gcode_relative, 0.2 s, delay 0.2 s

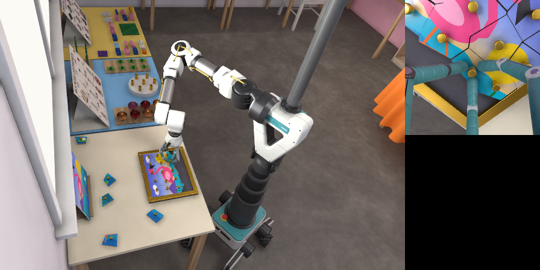R 278 -366 32, 0 -1 -100, -22 -97 1, 16, tips 0 -14 199, 13 7 200, -13 7 200. Base. Camera 1061 311 1328, -58 -39 -72, -67 72 16

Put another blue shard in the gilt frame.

G91 G1 X6.1 Y-1.0 Z10.0 A0.1 B0.0 C-1.3 S21.4
